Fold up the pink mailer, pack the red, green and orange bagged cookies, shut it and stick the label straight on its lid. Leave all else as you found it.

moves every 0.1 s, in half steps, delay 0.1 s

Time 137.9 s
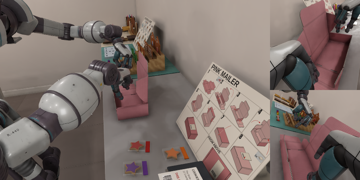C526 R477610473508594532544468584026t522526654i522591655m509555593e404582337 L470614542477593471418498557000t530445600i526441654m508446593e370568642

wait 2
Lt500500502i500498501
Lt499500515i498482504
Lt496518543i496458505
Lt493551551i496444500
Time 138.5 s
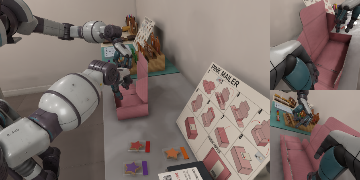C526 R477610473508594532544468584026t522526654i522591655m509555593e404582337 L470614542477593471418498557000t530445603i525436655m508446593e370568642

Lt493565535i498447496
Lt495551511i499466494
hold
Lt500508498
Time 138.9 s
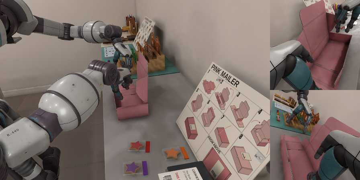C526 R477610473508594532544468584026t522526654i522591655m509555593e404582337 L470614542477593471418498557078t522509653i522374654m508446593e370568642

hold
Rt503502500i500503500m500500501
Rt531515499i500523499m499501516
Rt558541485i501554489m497529551
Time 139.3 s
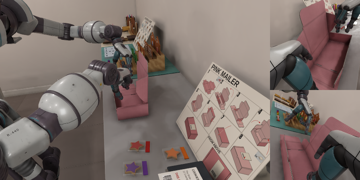C526 R477610473508594532544468584026t530529654i522597655m509554597e404582337 L470614542477593471418498557085t522513652i521370653m508446593e370568642

Rt561565464i507568476m494590556
Rt531577447i514559469m499627517
Rt491568449i511531479
Rt484539470i509512490
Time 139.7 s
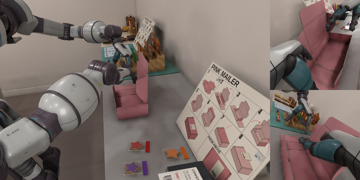C526 R477610473508594532544468584040t588611603i533671626m505674640e404582337 L470614542477593471418498557085t522513652i521370653m508446593e370568642

Rt493512489i503502498m501514487
Rt500493506i495478518m499484511
Rt495475516i489438533m499426523
Rt480459517i491403528m501381492
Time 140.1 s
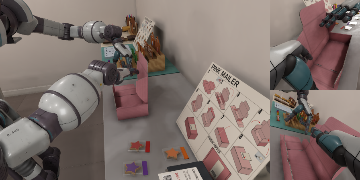C526 R477610473508594532544468584026t578621597i532661635m506674639e404582337 L470614542477593471418498557085t522513652i521370653m508446593e370568642

Rt464449505i496415511m503396450
Rt461453492i500448498
Rt473470493i501482497m501487470
Rt488486495i500496499m501497491
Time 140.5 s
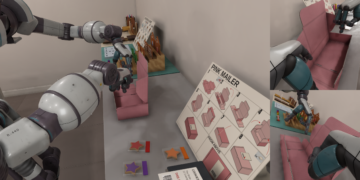C526 R477610473508594532544468584000t541563607i525568656m508556601e404582337 L470614542477593471418498557085t522513652i521370653m508446593e370568642

Rt496498497m500499494
R505512508t498499498i500496499 Lt500498501i500503501
R516536527t498499498i500495499 Lt500494501i500506502
R521556539i500495499 Lt500491501i500509502
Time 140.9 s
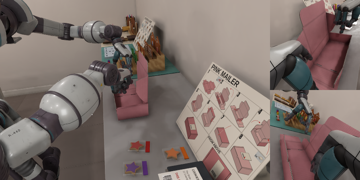C526 R478612474508594532544468584000t532555603i525564655m508554593e404583338 L470614542477593471418498557083t522513652i521372653m508446593e370568642

R519566543500498500500t498500498i500497499 Lt500489501i500511501
R514568537t499500498i500498499 Lt500489500i500511500
R504572530 Li500510499
R499570520 Li500510500
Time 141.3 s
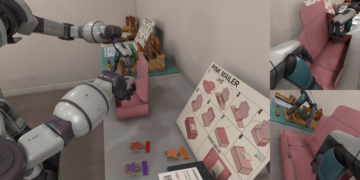C526 R482626483508594532544468584000t530554601i526559654m508554593e407593347 L470614542477593471418498557062t522499656i522386655m508446593e370568642

R497560508i500501501 Lt500499498i500508499
R500540502 Lt500496500i500506500
R500520498i500501500 Lt500494500i500504497
Ri500498500 Lt500494500
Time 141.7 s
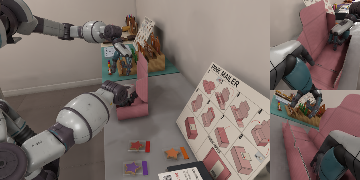C526 R482636485508594533544467584000t530554600i526559653m508554593e405598350 L470614542477593471418498557052t522494653i522397654m508446593e370568642

Ri500499500 Lt500495500
Ri500498499 Lt500495499
Ri500501500 Li500501500
Lt499494500i500506500m500500498
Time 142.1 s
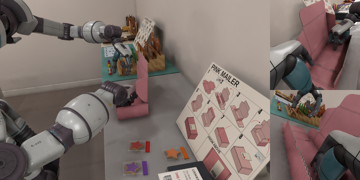C526 R481636485508594533544467584000t530554600i526559653m508554593e405598350 L470614542477593471418498557045t522488653i522398652m508446593e370568642

Ri500499500 L502498500t500500499i499500500m500500499
Ri500500501 Lt500500498i500498500
Ri500499500 Lt503502498m500500501
Ri500501500 Lt501501499
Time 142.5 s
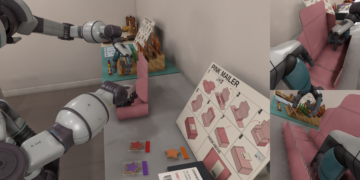C526 R481636484508594533544467584000t530554600i526559654m508554593e405598350 L470614542477593471418498557044t522486651i521398652m508446592e370568642

L502500500t499500500
Lt498500500
R502512500
R500518500i499502501 L502500500t499500499
R500524500i499503501
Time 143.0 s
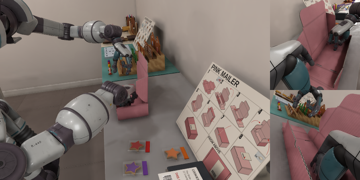C526 R482637484508594533544467584000t530553600i526558653m508554593e405598350 L470614542477593471418498557044t522486651i522398652m508446593e371568642

R500528500 Lt499500500
Lt499499500
hold
Lt500501500
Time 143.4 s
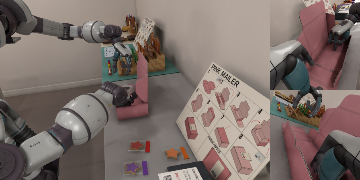C526 R481637484509594534544466583000t530554600i526560654m508554593e405598350 L469614542477593471418498557044t521486650i522398652m508446593e371568642

Lt500501500
R502530502 L504502502
R502532502 L507524513503492492500
L512552525505484482500
L512566533505482478500
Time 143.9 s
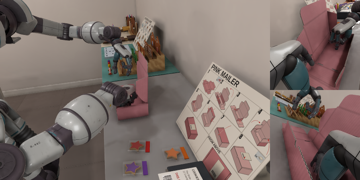C526 R481637484509594534543466583000t530554600i526559654m508554593e405598350 L470617544482594471416500554044t521486650i522398652m508446593e369568642

L514568533506480476500
L518566529505482478500
L526562528505484480500
L551542521505488488500e509520491
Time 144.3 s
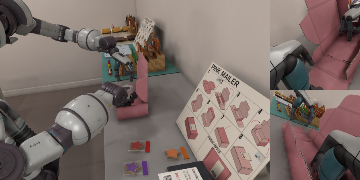C526 R481637484509594534543466583000t530554600i526559654m508554593e405598350 L475633551503597475410513541044t521486650i522398652m508446593e359572643

L572520507
L572508475500502502500
L548506443498504502500
L500504444500504500500
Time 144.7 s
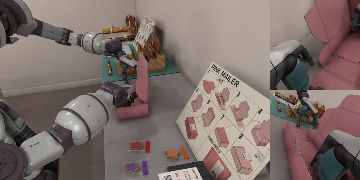C526 R481636485509594534544466583000t530554600i526559653m508554593e405598350 L487636546503597474410514541044t521486650i522398652m508446593e370578638

L456504465506504498500
L439504476510508497500
L444504470512512499500
L461504457516518501500i500501500
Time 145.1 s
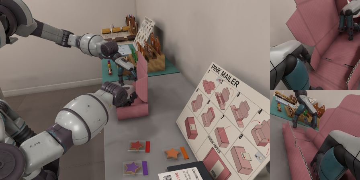C526 R481636484509594534543466583000t530554600i526559654m508554593e405598350 L477636540504598479412513545045t521486650i521397652m508446593e367579638

R502534500 L477504448522522501500
L496504446524524500500
Ri499503501 L512504447526524496500i500501500
L526502448527522490500e569516462
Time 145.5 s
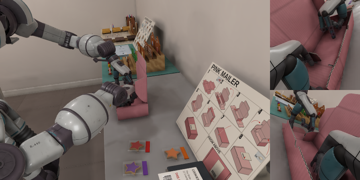C526 R481637484509594534543466583000t530554600i526560654m508554593e405598350 L473636530503600494420506560044t521486650i521398652m508446593e373582635

R502534502 L533504450527520486500
L543504459525518484500
L546504467523516483500
L535504480515510489500i500499500
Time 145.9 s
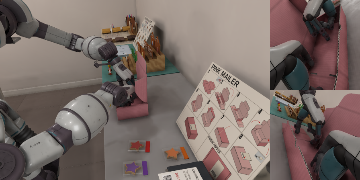C526 R481637484509594534543466583000t530554600i526559654m508554593e405598350 L481637520516598514431500572044t521486650i521399652m508446593e389586624

hold
hold
L506502502500500500500i500498500
L502502506i500498500
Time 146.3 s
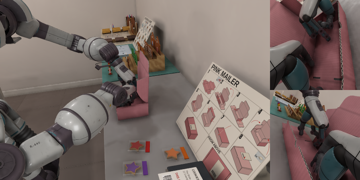C526 R481637484509594534543466583000t530554600i526559654m508554593e405598350 L483637519518597517433500574043t521486650i521399652m508446593e391587623

L476502526500502502500i500497500
L446504553500504502500
L437502578498508498500
L442500588498510496500i500501500
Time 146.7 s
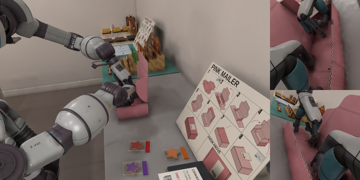C526 R481637484509594534543466583000t530554600i526559654m508554593e405598350 L475637526519597517435500576045t521486650i522397652m508446593e385584628

L438500586498510496500
L427500575496510494500
L419500569496508494500e396418557
L418502565496508494500
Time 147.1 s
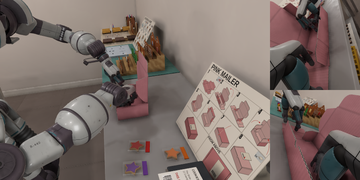C526 R481637484509594534543466583000t530554600i526559653m508554593e405598350 L460636543526596513441505580044t521486650i522398652m508446593e363571643

Ri499503501 L413504536496510496500
L412506500498510496500
L445506456
L487506427
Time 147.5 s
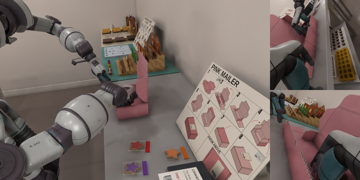C526 R481637484509594534543466583000t530554600i526559654m508554593e405598350 L441636548531595510446509584044t521486650i522398652m508446593e344556650

R502534502 L534506446
L565504484
L578502503493498510500
L574502497487498517500
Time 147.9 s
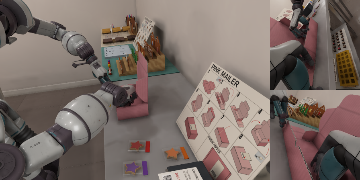C526 R481637484509594534543466583000t530554600i526560654m508554593e405598350 L449636539530595510446508584044t521486650i522398652m508446593e352566647

L565502484484496525500
L556502472482494529500e570516479
L545500461482492531500
L533500454482492531500i499499500
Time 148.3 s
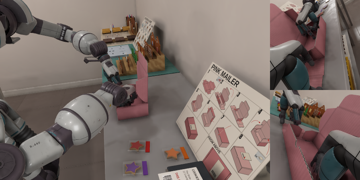C526 R481637484509594534543466583000t530554600i526560654m508554593e405598349 L461636533509600497441508580044t521486650i522399652m508446593e369571641

L518504447484490533500
L504506442484490531500
L486506439488490527500i500499500
L472506442490492523500
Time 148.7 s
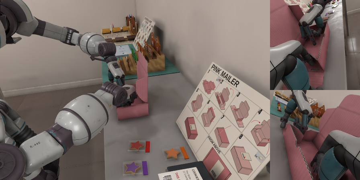C526 R481637484509594534543466583000t530554600i526560654m508554593e405598349 L460636520487598485434502575044t521486650i521398652m508446593e378577635

L476506462495496516500
L493504486i500499500
hold
Li501499500
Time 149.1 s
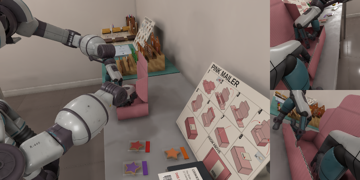C526 R481637484509594534543466583000t530554600i526560654m508554593e405599349 L456637515481597483433499574044t521486650i521397652m508446593e380579633

hold
L506504504
L520502531500496498500
L536502563502492496500i500501499
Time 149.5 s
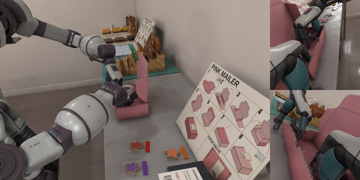C526 R481637484509594534543466583000t530554600i526560654m508554593e405598349 L457637515481597483433500574045t521486650i522396652m508446593e380579633

L530498586507494492500
L512496593511498491500i500501500e457454537
L502496562509500493500
L502500524
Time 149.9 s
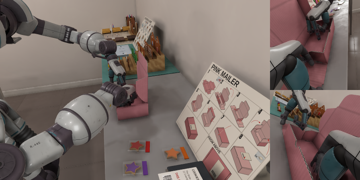C526 R481637484509594534543466583000t530554600i526560654m508554593e405598349 L461635534488599488430500571044t521486650i522398651m508446593e372571640

hold
hold
hold
hold
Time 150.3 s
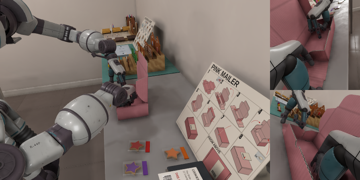C526 R481637484509594534543466583000t530554600i526560654m508554593e405598349 L461636534488599488430500571044t521486650i522398651m508446593e372571640

L504506502
L506508502
hold
hold
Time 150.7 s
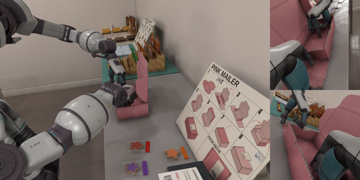C526 R481637484509594534543466583000t530554600i526560654m508554593e405598349 L461636534488599488430500571044t521486650i522398651m508446593e372571640

L504502500
hold
L515504513500498498500t501498498i500503495
L535510542503494490500t502494491i501507489
Ri500502500 L554514566505492484500t503491485i503509485
L559514574505492482500t503490486i502504492
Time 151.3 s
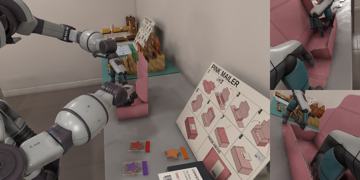C526 R481637484509594534543466583000t530554600i526560654m508554593e405598349 L466637540493599490428502569037t522482645i523404643m508446593e369570642

L548516563505490482500t501496491i501503494
Ri500501500 L525520542505488482500t500499500i500500499
L509522519503492486500t500497501i501506498m500500498
Ri499502501 L502520504501496492500t500500499i500501499m501500500
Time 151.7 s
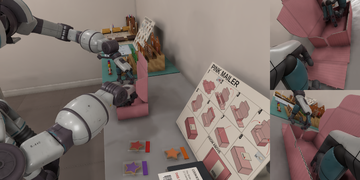C526 R482636485509594534543466583000t530554600i526560653m508554593e405599350 L474640552506600493424509564028t524476635i524408636m508446593e365569643

Ri500500501 L502522500t500499499i500503499
L504522500t501493497i501506498m500500497
Ri501496499 L504520502t500500499i500499500m499500500
Ri500497498 Lt500501500
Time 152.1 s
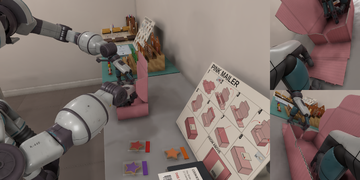C526 R481637484509594534543466583000t530554600i526560654m508554593e405599350 L474643552508599493424511564021t524472632i525414634m509446591e364570643

Lt500503502m500500502
Lt500504503
Ri500501500 Li500499501
Ri500502500 L504514496500500500500
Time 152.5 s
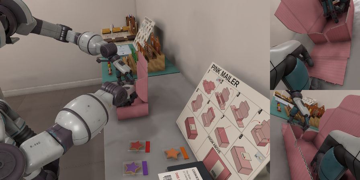C526 R482636485509594534543465583000t530554600i526560653m508554593e405599350 L474643552508599494424510564023t524472631i525410635m508446593e364570643

Ri501494498 L505512490t500505504
Ri501491497 L505510484
Ri502489497 L505508482t501503503
Ri501494498 L505508482
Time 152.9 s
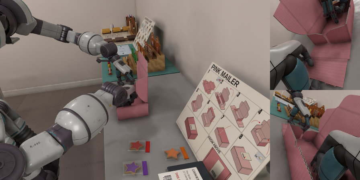C526 R482636485509594534543465583000t530554600i526559653m508554593e405599350 L475642550508600494424510564027t522475634i525410635m508446593e366571642

Ri502491496
Ri502490495 Lt504499501
Lt505498500
Ri501490496 Lt506498500
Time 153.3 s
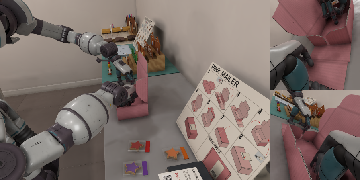C526 R482636485509594534544465583000t530554600i527558653m508554593e405599350 L475642549508600494424510564029t521477635i525410635m508446593e366572642

Lt507497500
Ri502489495 Lt507496499
L503508490
Ri502487494 L503498488t508495499
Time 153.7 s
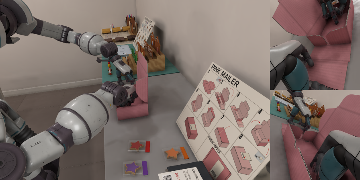C526 R482636485509594534544466583000t530554600i526557653m508554593e405599350 L475642550508600494424510564029t521477635i525410635m508446593e366572642

Ri502489495 L503488484t508495498e504494500
Ri501491495 L505478484t507494498
Ri500491496 L505470482498500500500t506493497
L503472478500504502500t504493497
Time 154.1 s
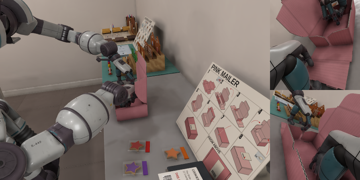C526 R482636485509594533544466583000t530554600i528549649m508554593e405598350 L475639548508599494424510564028t525477635i525410635m508446593e367570642

Ri501494497 L504470470498508500500t504493497
Ri501497498 L504470462494510496500
Rt500502499i500498498 L506478462494510496500
Rt500502499i500496498 L506494474t503494499
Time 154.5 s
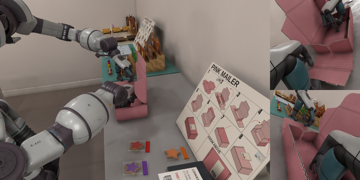C526 R482636485509594533544466583000t529553601i528549649m508554593e405598350 L475632544509599492428512568026t525474632i525410635m508446593e369569642

Ri500497499 L502510494498500500500
L499526520494496496500t501497501
Ri500498499 L498536538492494493500
L497538544492494493500t500498502
